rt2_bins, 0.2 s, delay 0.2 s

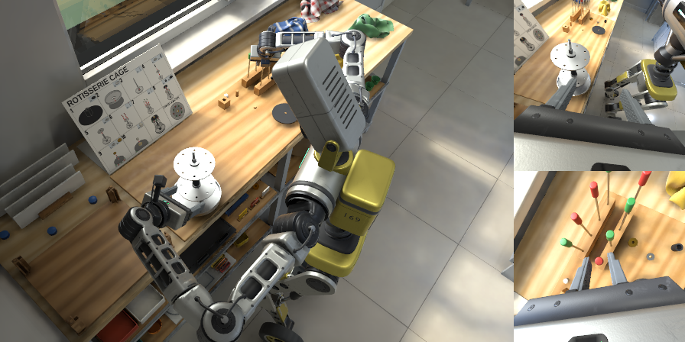R 455 -518 171, 21 -46 -87, -91 -42 0, 30. L 351 237 312, -10 -81 -57, -99 13 0, 80. Base. Camera -8 722 1276, 19 -55 -81, -91 -42 7

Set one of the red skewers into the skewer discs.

0 128 128 128 128 128 128 255 128 128 128 128 128 128 70 128 128 128
